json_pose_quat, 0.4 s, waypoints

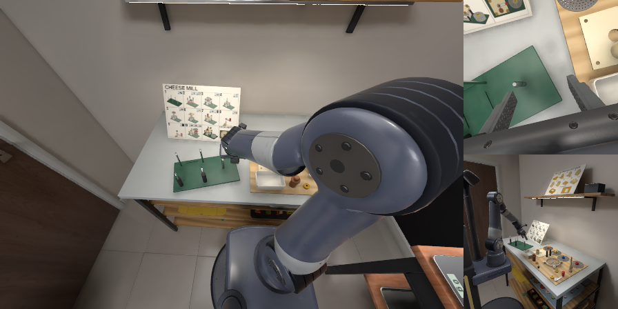R 426 155 147, 44 0 -90, 0 -100 0, 78. Base. Camera 16 156 680, 62 2 -78, 3 -100 0
{"arm": {"position": [0.426, 0.155, 0.147], "rotation": [0.002, -0.974, -0.002, -0.227], "gripper": 0.078}, "base": [0.000, 0.000, 0.000]}

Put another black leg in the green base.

{"arm": {"position": [0.470, 0.015, 0.138], "rotation": [-0.032, -0.968, 0.142, -0.206], "gripper": 0.084}}
